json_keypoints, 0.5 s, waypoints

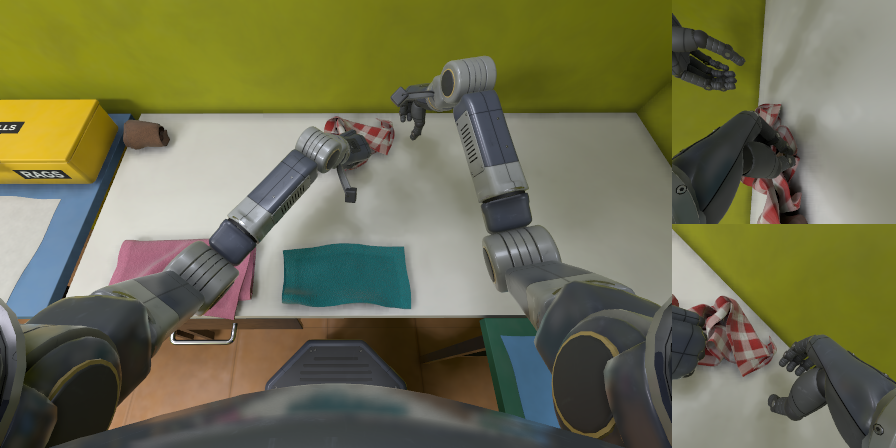R 652 -179 898, 0 0 -100, 98 21 0, 45, tips 15 17 124, 21 77 125, 4 77 125, -13 77 122, -28 79 109. L 608 -33 809, 37 20 -91, -50 86 -2, 0, tips 17 -39 125, 19 -52 126, 6 -45 62, -10 -41 56, -22 -41 51. Base. Head 0 62. Camera 99 -1 1440, 47 0 -88, 0 -100 0
{"right": {"points": [651.3, -179.3, 1018.1, 620.2, -186.2, 898.0, 683.4, -172.7, 898.3], "thumb": [15.0, 17.2, 124.1], "index": [21.0, 76.8, 125.3], "middle": [4.0, 76.8, 125.3], "ring": [-12.6, 77.0, 121.9], "little": [-28.0, 79.5, 109.4]}, "left": {"points": [562.9, -56.4, 918.3, 602.6, -24.0, 809.3, 612.7, -41.3, 809.7], "thumb": [16.7, -39.2, 125.4], "index": [19.5, -52.5, 126.2], "middle": [6.2, -44.8, 62.3], "ring": [-9.9, -41.1, 56.2], "little": [-21.6, -41.4, 50.8]}, "base": [0.0, 0.0, 0.000], "head": [-0.001, 1.083]}

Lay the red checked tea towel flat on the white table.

{"right": {"points": [652.1, -178.3, 1018.5, 620.9, -185.3, 898.4, 684.1, -171.8, 898.6], "thumb": [15.1, 17.0, 124.1], "index": [20.9, 76.4, 125.2], "middle": [4.0, 76.9, 125.2], "little": [-28.0, 79.6, 109.4]}, "left": {"points": [542.5, -50.5, 919.7, 582.1, -17.9, 810.7, 592.5, -35.9, 811.1], "thumb": [16.8, -58.8, 118.2], "index": [19.4, -33.6, 118.9], "middle": [6.2, -44.4, 62.6], "ring": [-10.2, -43.1, 55.9], "little": [-21.1, -41.1, 50.8]}, "base": [-0.4, 0.0, 0.000], "head": [-0.001, 1.081]}
